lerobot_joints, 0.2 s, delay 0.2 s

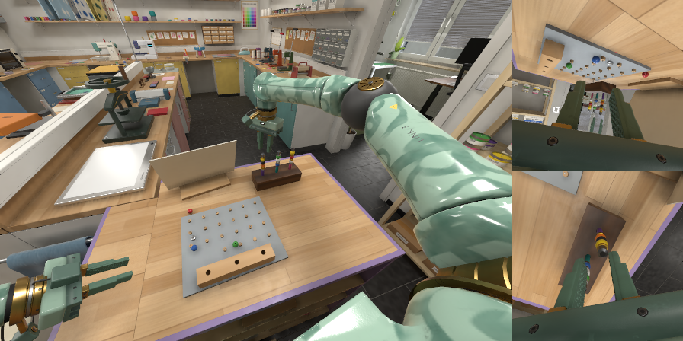R joints 108 28 -116 51 141 -98 108, 622 -301 195, 0 1 -100, 87 50 0, 28. L joints 98 70 -124 118 -46 24 95, 408 181 112, 21 -80 -57, 97 25 0, 30. Torso joints 357. Base. Head -25 41. Camera 136 -36 552, 69 -32 -65, -43 -90 0
{"right_j1.pos": 108.2, "right_j2.pos": 28.4, "right_j3.pos": -115.9, "right_j4.pos": 50.7, "right_j5.pos": 141.5, "right_j6.pos": -98.0, "right_j7.pos": 108.5, "right_grip.pos": 25, "left_j1.pos": 97.7, "left_j2.pos": 69.9, "left_j3.pos": -123.6, "left_j4.pos": 118.0, "left_j5.pos": -45.7, "left_j6.pos": 24.3, "left_j7.pos": 95.1, "left_grip.pos": 28, "t1.pos": 356.7, "forward.pos": 0.0, "left.pos": 0.0, "turn_left.pos": 0.0, "pan.pos": -25.2, "tilt.pos": 40.6}

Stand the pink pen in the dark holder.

{"right_j1.pos": 104.6, "right_j2.pos": 26.8, "right_j3.pos": -115.3, "right_j4.pos": 47.7, "right_j5.pos": 139.3, "right_j6.pos": -95.3, "right_j7.pos": 106.3, "right_grip.pos": 25, "left_j1.pos": 97.7, "left_j2.pos": 69.9, "left_j3.pos": -123.7, "left_j4.pos": 118.0, "left_j5.pos": -45.7, "left_j6.pos": 24.2, "left_j7.pos": 95.1, "left_grip.pos": 28, "t1.pos": 356.6, "forward.pos": 0.0, "left.pos": -0.1, "turn_left.pos": 0.0, "pan.pos": -25.2, "tilt.pos": 40.6}
